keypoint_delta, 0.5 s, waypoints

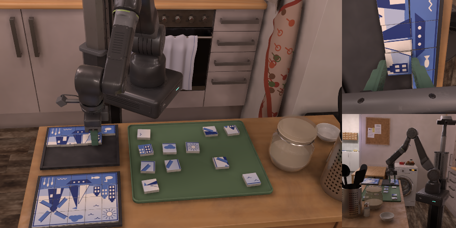R -195 797 923, -2 99 10, -13 -10 99, 41. Base. Camera 825, 3 60 80, 100 -6 0

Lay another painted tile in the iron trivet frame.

R501495500502501487498499513 B500500500
